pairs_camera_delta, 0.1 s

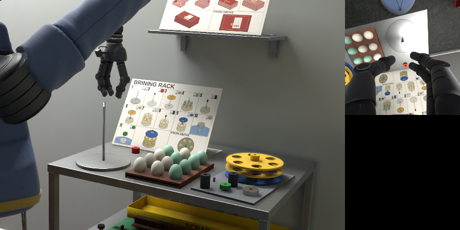R -215 -86 1878, -4 98 20, -73 -16 66, 35, tips 0 -30 177, 15 28 179, -15 28 178. Base. Camera 1358, 4 -98 -20

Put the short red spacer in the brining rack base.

position x=+16 y=+36 z=+36 rotation rx=+0.0 ry=+3.1 rz=+0.2 grip=+1 thumb thumb_x=+0 thumb_y=+0 thumb_z=+0 index index_x=+0 index_y=+0 index_z=+0 middle middle_x=+0 middle_y=+0 middle_z=+0 | base forward=+0 left=+0 turn_left=+0.0
